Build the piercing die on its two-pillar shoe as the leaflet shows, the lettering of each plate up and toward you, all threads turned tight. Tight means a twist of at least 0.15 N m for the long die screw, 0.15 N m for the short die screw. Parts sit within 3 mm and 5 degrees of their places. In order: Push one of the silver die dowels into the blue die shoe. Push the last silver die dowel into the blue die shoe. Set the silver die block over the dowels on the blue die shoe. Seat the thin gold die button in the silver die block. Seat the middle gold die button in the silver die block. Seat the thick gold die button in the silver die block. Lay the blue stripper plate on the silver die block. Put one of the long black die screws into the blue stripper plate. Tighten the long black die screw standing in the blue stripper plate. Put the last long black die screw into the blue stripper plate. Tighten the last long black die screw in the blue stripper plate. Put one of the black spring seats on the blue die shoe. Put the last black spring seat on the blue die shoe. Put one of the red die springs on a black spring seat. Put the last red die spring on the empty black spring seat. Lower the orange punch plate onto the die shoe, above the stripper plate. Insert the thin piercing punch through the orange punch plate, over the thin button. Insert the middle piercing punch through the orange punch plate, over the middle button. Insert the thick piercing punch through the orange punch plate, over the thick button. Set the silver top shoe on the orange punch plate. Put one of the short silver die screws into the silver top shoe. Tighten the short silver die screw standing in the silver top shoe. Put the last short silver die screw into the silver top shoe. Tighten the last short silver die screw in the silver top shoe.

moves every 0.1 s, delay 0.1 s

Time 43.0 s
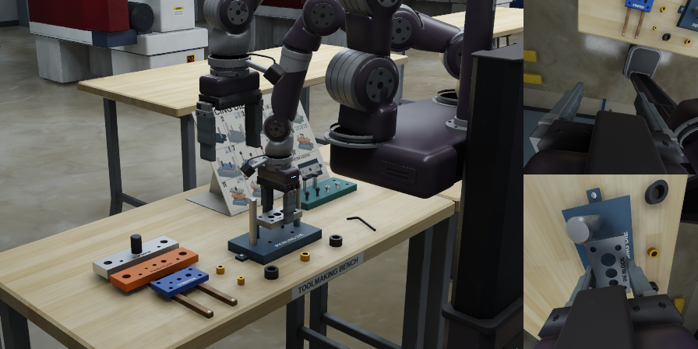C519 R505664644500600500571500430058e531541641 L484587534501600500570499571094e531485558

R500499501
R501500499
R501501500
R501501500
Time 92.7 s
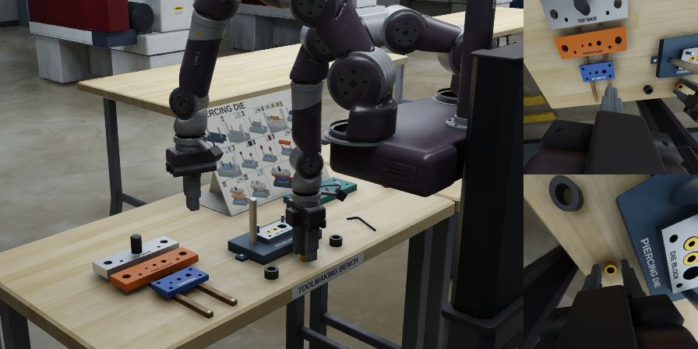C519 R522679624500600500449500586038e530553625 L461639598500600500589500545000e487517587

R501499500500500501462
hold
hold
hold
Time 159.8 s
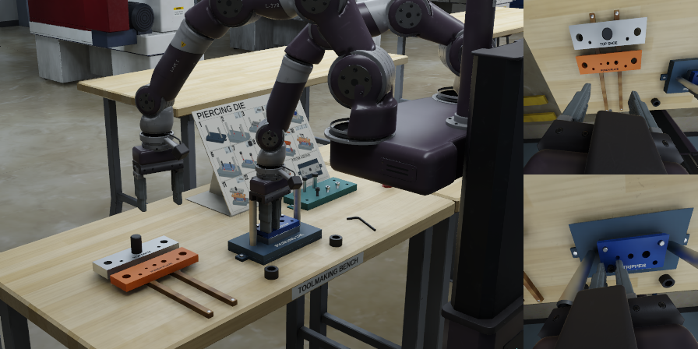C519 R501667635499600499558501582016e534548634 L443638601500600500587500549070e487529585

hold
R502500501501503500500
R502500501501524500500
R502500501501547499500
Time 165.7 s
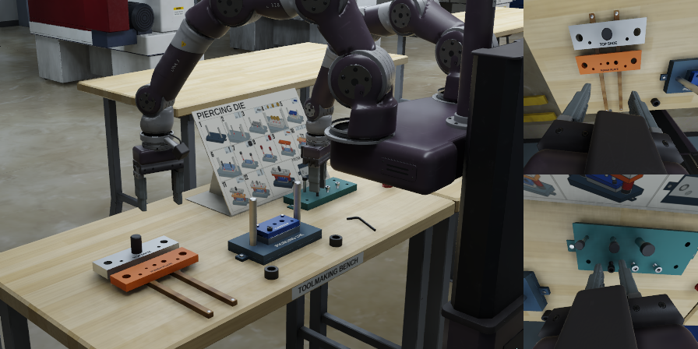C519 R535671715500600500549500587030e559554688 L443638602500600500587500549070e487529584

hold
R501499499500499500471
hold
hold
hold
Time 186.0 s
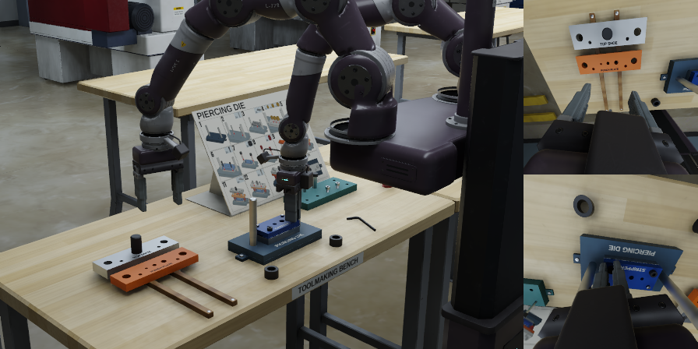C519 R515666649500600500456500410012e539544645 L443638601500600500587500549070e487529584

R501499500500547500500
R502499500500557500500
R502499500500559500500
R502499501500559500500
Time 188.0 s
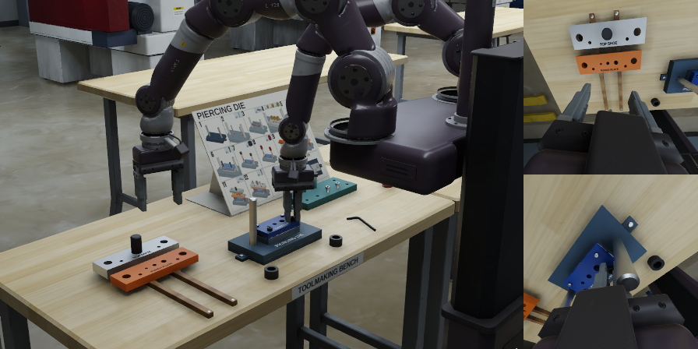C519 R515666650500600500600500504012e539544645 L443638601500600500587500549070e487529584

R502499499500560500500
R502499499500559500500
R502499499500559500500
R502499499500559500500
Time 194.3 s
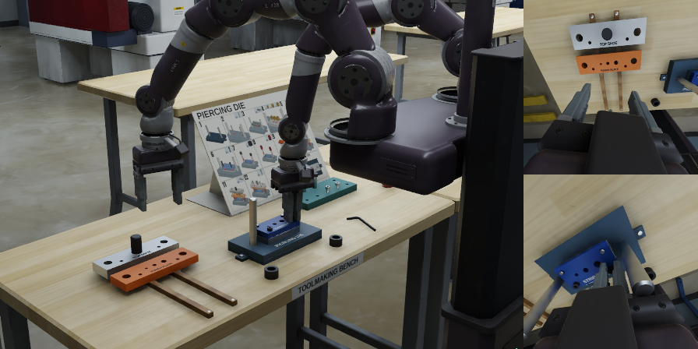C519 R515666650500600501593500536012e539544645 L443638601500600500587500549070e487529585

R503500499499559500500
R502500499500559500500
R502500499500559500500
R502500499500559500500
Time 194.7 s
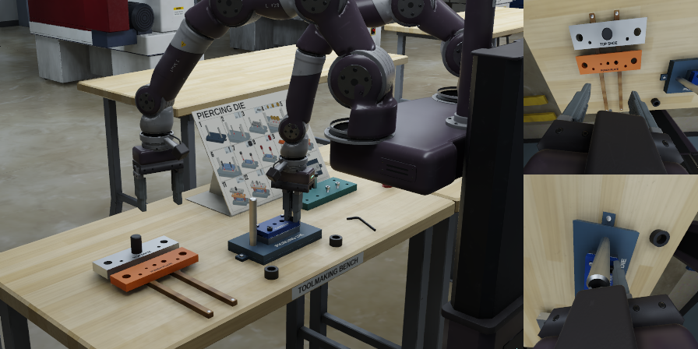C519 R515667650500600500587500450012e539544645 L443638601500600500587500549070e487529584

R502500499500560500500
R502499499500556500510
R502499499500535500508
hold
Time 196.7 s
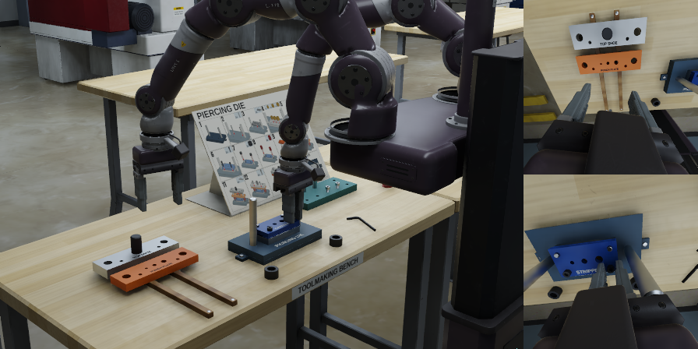C519 R515667649500600500557500582020e538544645 L443638601500600500587500549070e487529584

R501499500500441500500
R501499500500440500500
R501499500500440500500
R502500500500441500500
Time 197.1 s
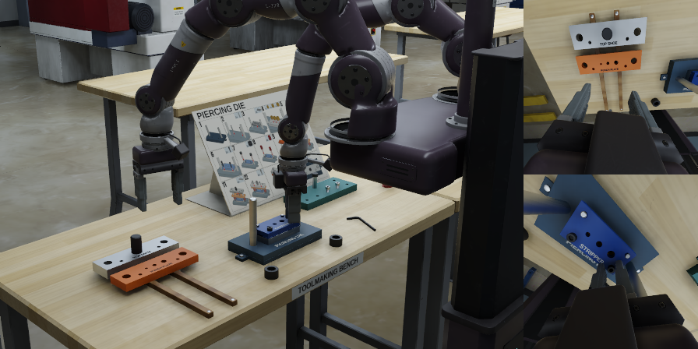C519 R515667649500600500472500596020e538544645 L443638601500600500587500549070e487529584

R502500500500441500500
R501499500500441500500
R501499500500441501500
R501499500500440501500
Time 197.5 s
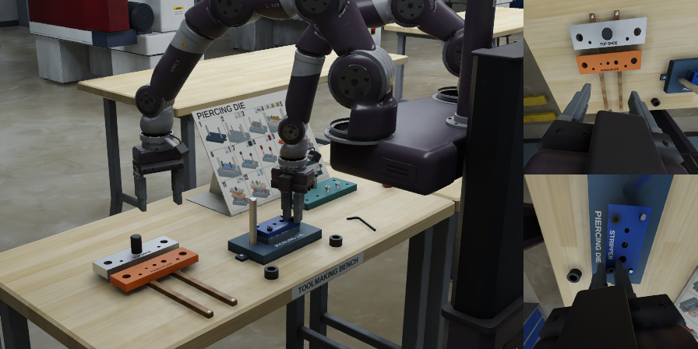C519 R515667649500600500408500540020e538544645 L443638601500600500587500549070e487529584

R502499500500440500500
R502499500500441500500
R502499500500441500500
R501499500500441500500
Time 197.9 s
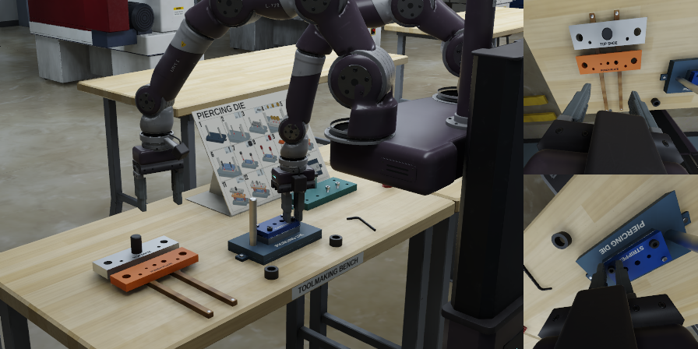C519 R515667649500600500411500454020e538544645 L443638601500600500587500549070e487529584

R501500500500444500480
R501500500500465500500
R501499500500487500500
hold
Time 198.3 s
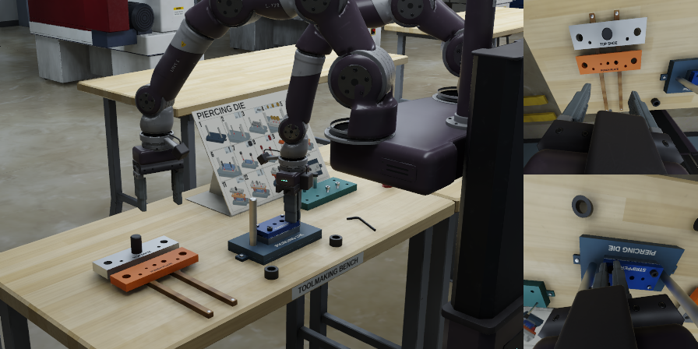C519 R515667649500600500456500410012e538544645 L443638601500600500587500549070e487529585

R501499500500505500500
R501499500500525500500
R501499500500547500500
R501499500500557501500
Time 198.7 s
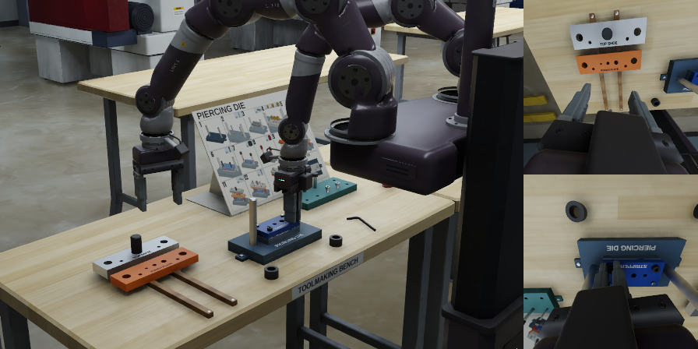C519 R515667649500600500436500423012e538544645 L443638601500600500587500549070e487529584

R502499500500559501500
R502499500500560500500
R502499500500560500500
R502499500500559500500
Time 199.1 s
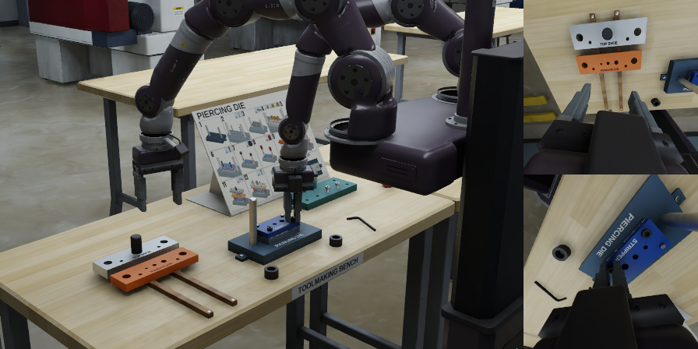C519 R515667649500600500400500501012e538544645 L443638601500600500587500549070e487529584

R502499500500559500500
R502499500500559500500
R502499500500559500500
R503499500500559500500
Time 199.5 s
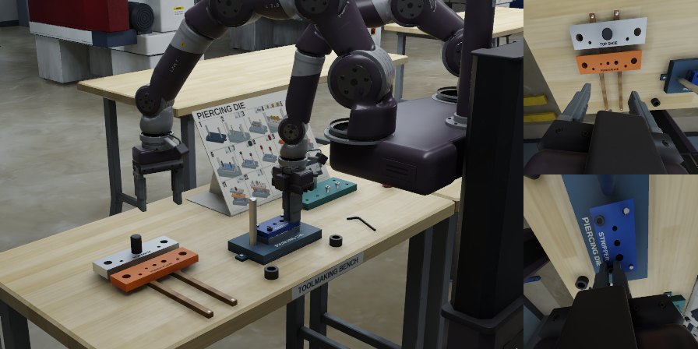C519 R515667649500600500437500578012e538544645 L443638601500600500587500549070e487529584

R503499500500560500500
R503500500500560501500
R503500500500559500500
R503500500500560500500
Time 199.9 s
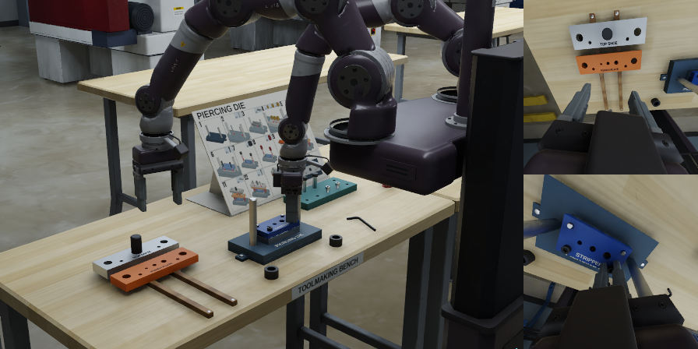C519 R515667650500600500520500598012e539544645 L443638601500600500587500549070e487529584

R503500500500560500500
R503500499500559500500
R503500499500559500500
R503500499500559500500
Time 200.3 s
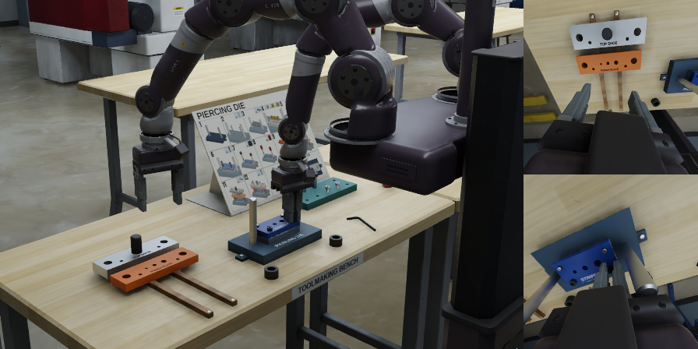C519 R515667650500600501589500546012e539544645 L443638601500600500587500549070e487529585

R502500499499559500500
R502500499500560500500
R502500499500560500500
R502500499500559500500
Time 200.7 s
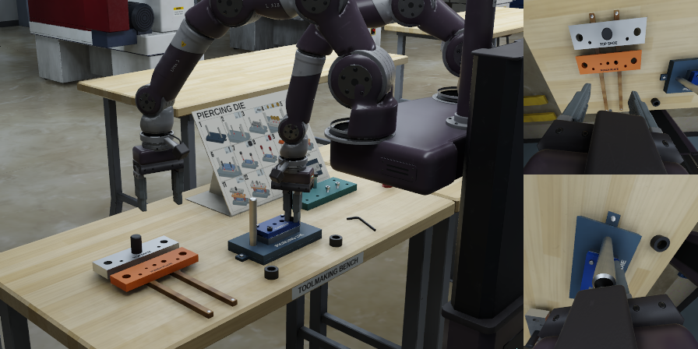C519 R515667650500600500592500460012e539544645 L443638601500600500587500549070e487529584

R502500499500559501500
R501500499500559500500
R501499499500555500510
R501500500500536502509
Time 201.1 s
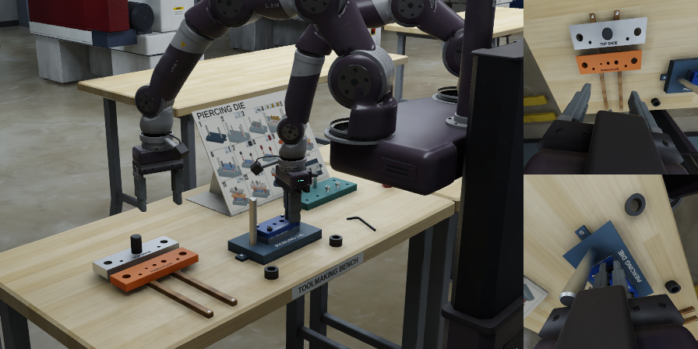C519 R515667649501600500528500404014e539544645 L443638601500600500587500549070e487529584

hold
R502500500
hold
hold
hold
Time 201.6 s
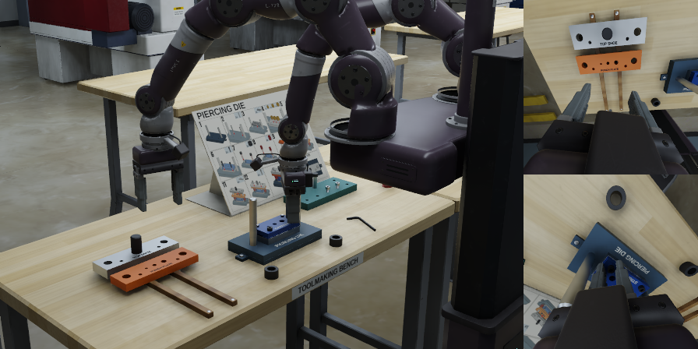C519 R515667649500600500508500400021e539544645 L443638601500600500587500549070e487529584

hold
R502500500500476500500
R502500499499451500500
R501500499499442500500
R500500500500441500500
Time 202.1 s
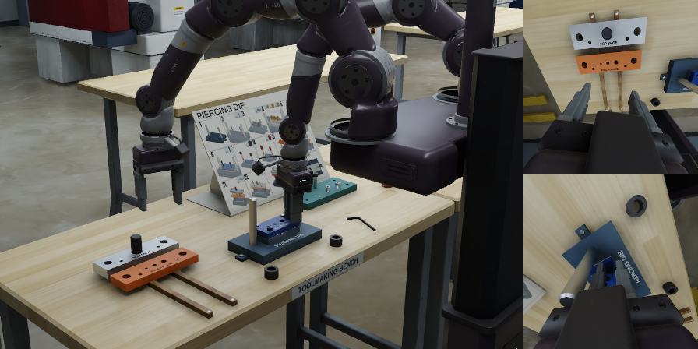C519 R515667649500600500551500414021e539544645 L443638601500600500587500549070e487529585

R500500500500441500500
R501499500499441500500
R502499500499441500500
R502499500500441500500
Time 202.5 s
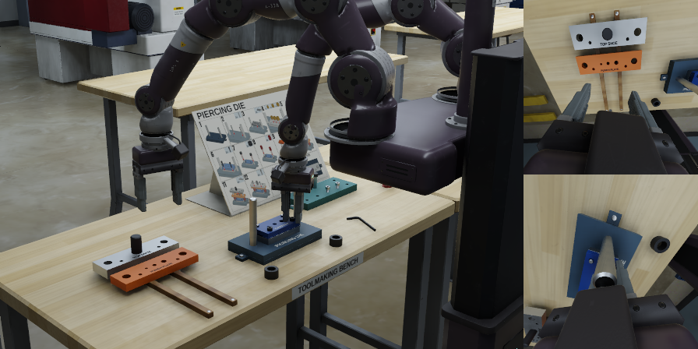C519 R515667649500600500599500484021e539544645 L443638601500600500587500549070e487529584

R502499500500441500500
R501499500500441500500
R501499501500441500500
R497500502499440500500
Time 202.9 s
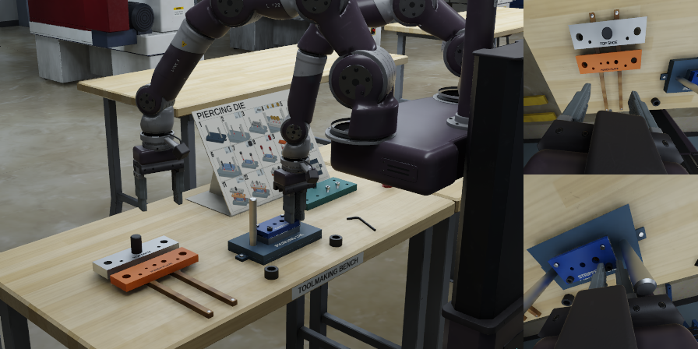C519 R515666649499600501575500566021e539544645 L443638601500600500587500549070e487529585

R500500501499441499500
R501500500499441500500
R501500500500440500500
R501500500500440500500
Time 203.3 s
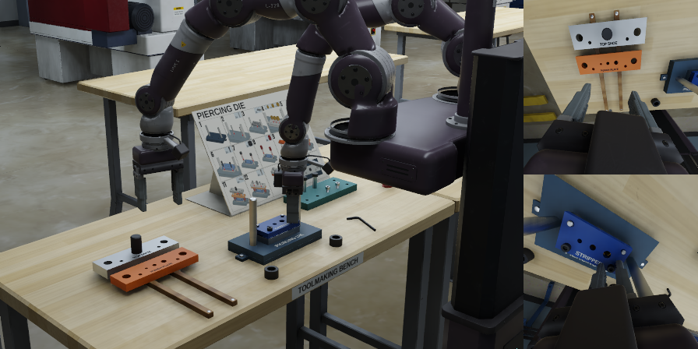C519 R515667649500600500497500600021e539544645 L443638601500600500587500549070e487529585

R501500499500441500500
R501500500500441500500
R501500500500441499500
R501499500500445499480
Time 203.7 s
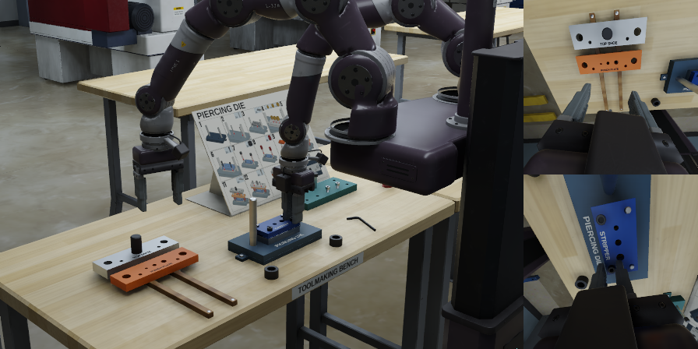C519 R515667649500600500421500561021e538544645 L443638601500600500587500549070e487529585

R502499500500465500500
hold
R502499500500498500500
R502499500500504500500
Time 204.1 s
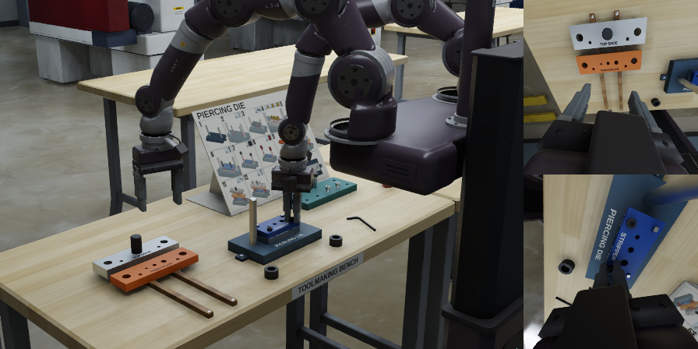C519 R515667649500600500403500523012e538544645 L443638601500600500587500549070e487529584

R502499500500525500500
R502499500500547500500
R502499500500557500500
R502499500500558500500
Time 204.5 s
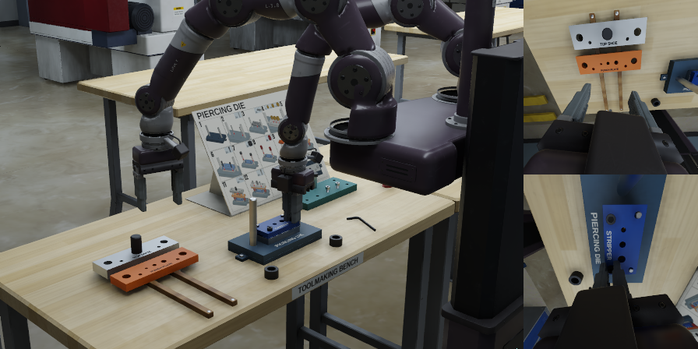C519 R515667649500600500424500565012e538544645 L443638601500600500587500549070e487529584

R503499500500559500500
R503499500500559500500
R503499500500560504500
R503500500500560502500
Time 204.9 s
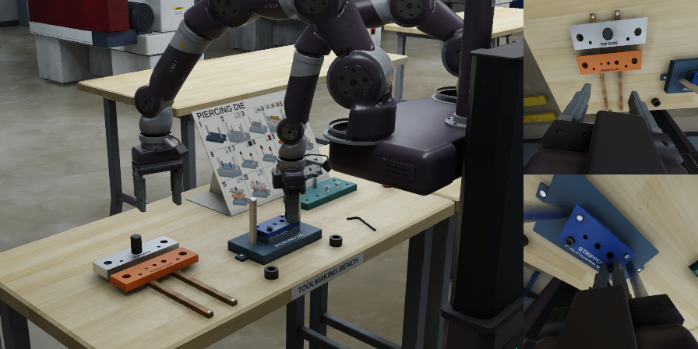C519 R515667649501600501500499600012e538544645 L442638601500600500587500549070e487529584

R503500499500560501500
R503500499499559500500
R503500499499559500500
R503500499500559500500
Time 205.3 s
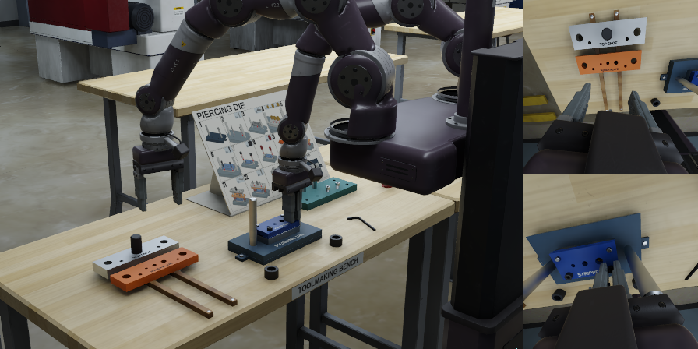C519 R515667650500600500577499564012e539544645 L443638601500600500587500549070e487529585

R503500499500559501500
R503500499500559501500
R503500498500559500500
R502500498499559500500
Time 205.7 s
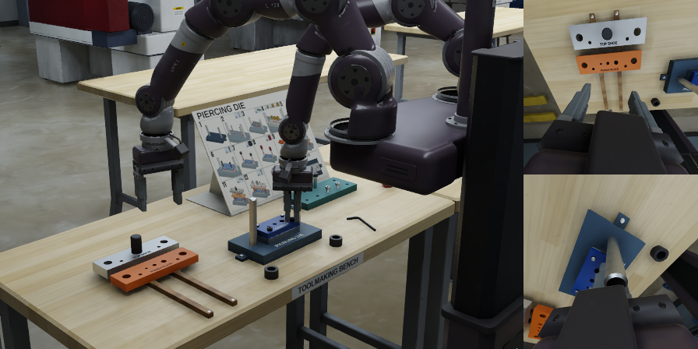C519 R515667650500600500598500481012e539544645 L443638601500600500587500549070e487529584

R502500498499559500500
R502500499500559500500
R502500499500559500500
R501499499500555500510
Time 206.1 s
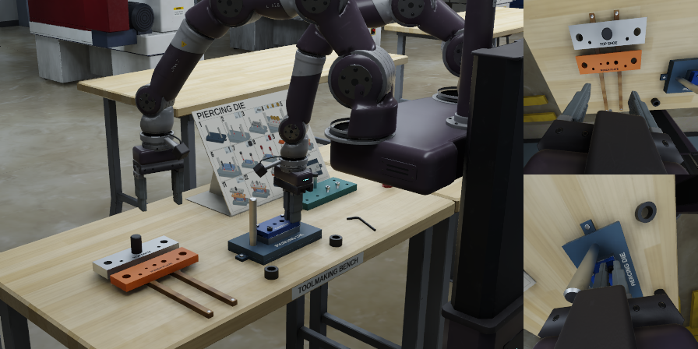C519 R515667650501600501548500412012e539544645 L443638601500600500587500549070e487529584

R501500499500535502508
R502500499500513501500
hold
hold
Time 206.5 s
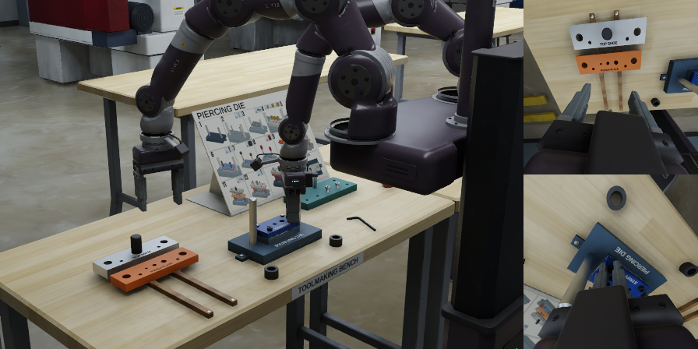C519 R515667649500600500508500400013e539544645 L443638601500600500587500549070e487529584

hold
R501500500
hold
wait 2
R501500500499476500500
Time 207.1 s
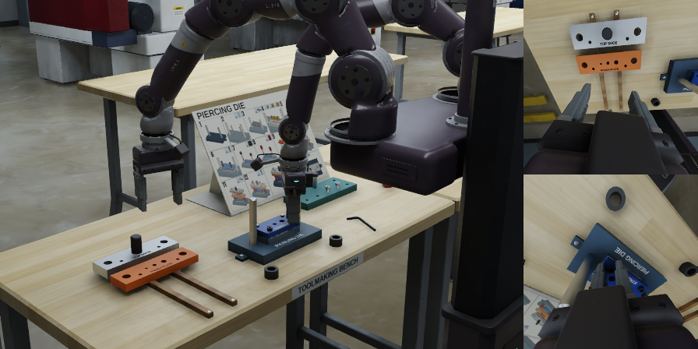C519 R515667649500600500508500400020e539544645 L443638601500600500587500549070e487529584

R501500500499451500500
R500500501500442500500
R501500500500441500500
R501500500499441500500
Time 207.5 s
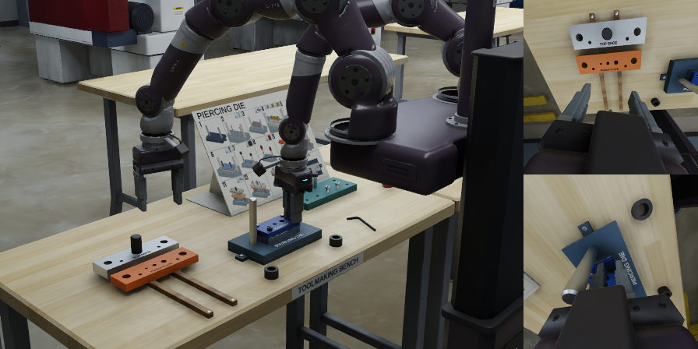C519 R515667649500600501560500420020e539544645 L443638601500600500587500549070e487529585

R501499500499441500500
R501499500500441500500
R502499500500445500480
R502499500500466500500
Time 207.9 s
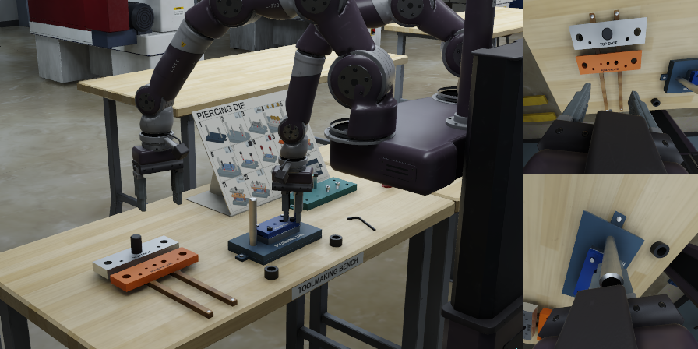C519 R515667649500600500600500495020e538544645 L443638601500600500587500549070e487529584

R501499500500488500500
hold
R502499500500504500500
R502499500500524500500
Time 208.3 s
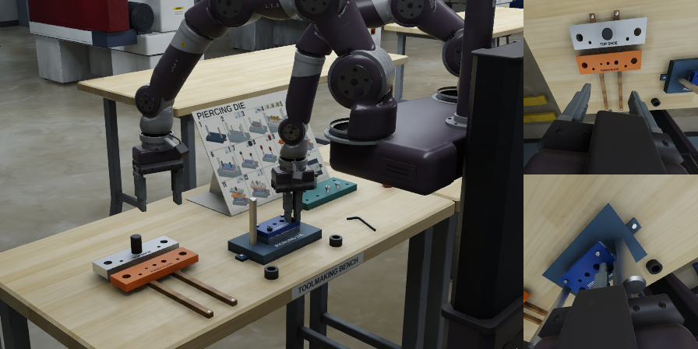C519 R515667649500600500597500525012e538544645 L443638601500600500587500549070e487529584

R502499500500546500500
R502499500500557500500
R502499500500559500500
R502499500500559500500
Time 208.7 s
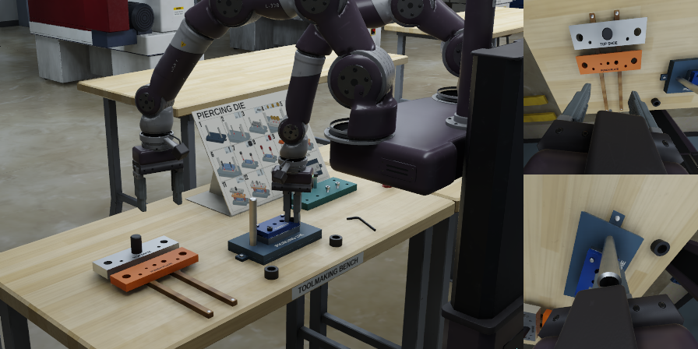C519 R515667649500600500598500480012e539544645 L443638601500600500587500549070e487529584

R502499500500559500500
R502499500500560500500
R502499500500555500510
R502500500500536503508
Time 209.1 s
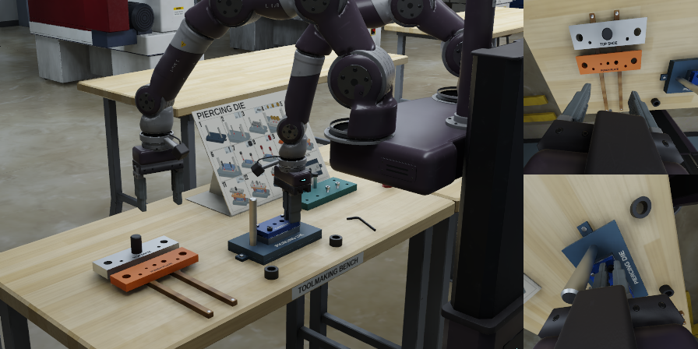C519 R515667649502600500539499408012e538544645 L443638601500600500587500549070e487529584

R502500500500514502500
hold
hold
hold
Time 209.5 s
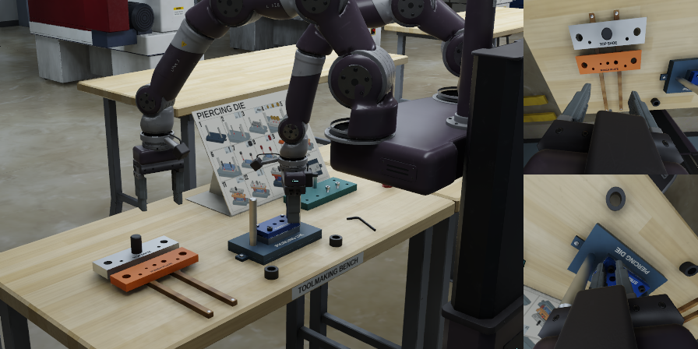C519 R515667650500600500507500400020e539544645 L443638601500600500587500549070e487529585

R501491500500499501500 L507498500499499499500
R501480500500496500500 L515499500498496498482
R501467501500490500500 L528505499494491496500
R502457501500482500500 L539512499490487493500
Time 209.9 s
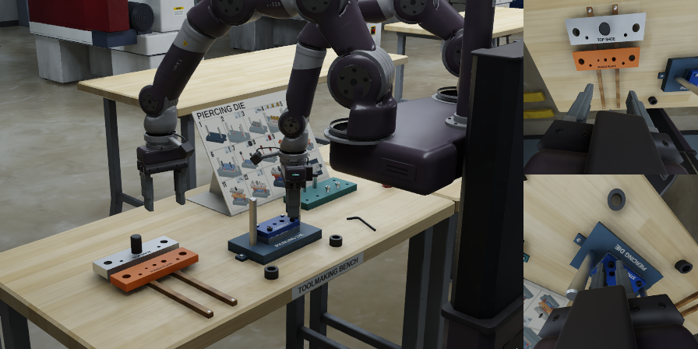C519 R515661649500600500511500401020e540540645 L447639601502600497585500553052e488528585

R502450503500473500500 L546517499487481489500
R502447505500467500500 L549519499485477486500
R503450508500464499500 L550520500486474484500
R504454511500462499500 L549520501489472485500
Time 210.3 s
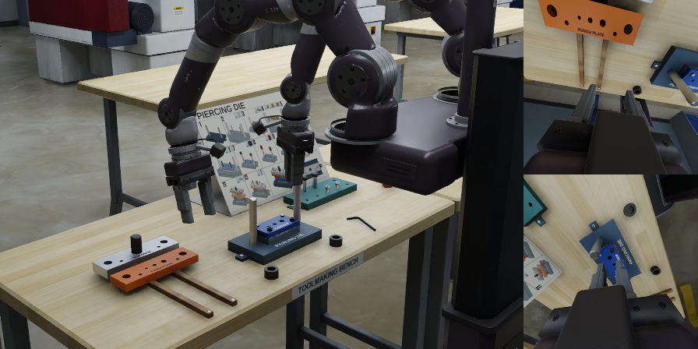C519 R516640651499600501549501413020e547523644 L466646600522595481566500575052e488533592

R505458517499462499500 L549521502494471489500
R507465523500462499500 L550522504498470493500
R510479530500463500500 L550523505500471497500
R513495537500463500500e507497511 L546525505501474499500e501510501
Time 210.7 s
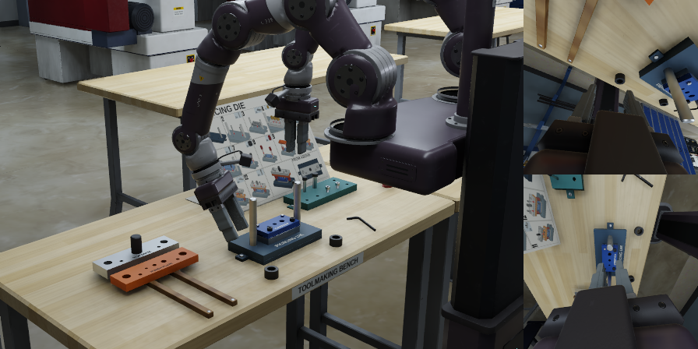C519 R518624659499600500588501453020e556511647 L487656601543589487528501596052e487541594

R514510542500463499500 L538528504501479500500
R513520544500464499500 L528529503501485500500
R512525543500468500500 L515523501501491501500
R512525539501473500500 L506515500
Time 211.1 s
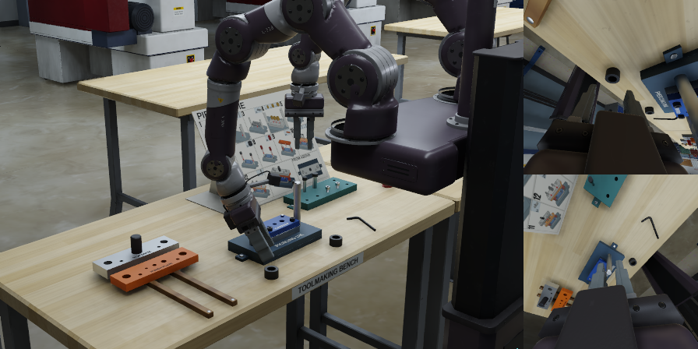C519 R523629677500600499600500504020e558513657 L501668603546589499501501600052e488548595

R510521527501482500500 L501507500
R506515515501490500500 L501503499
R503508507 L501501499
hold
